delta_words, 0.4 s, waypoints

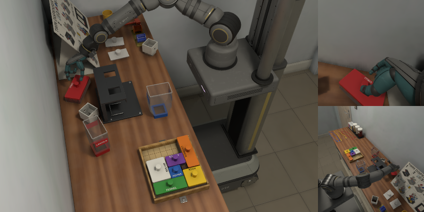R -357 1030 1011, -3 89 -45, -100 0 7, 23, tips 13 15 104, 12 64 105, 5 36 62. Base. Camera 1962, 0 77 64, 100 1 0

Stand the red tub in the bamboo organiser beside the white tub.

R down 9 near 1 tipaway 1 close 2t500503500i500497500m500500500 B500499500
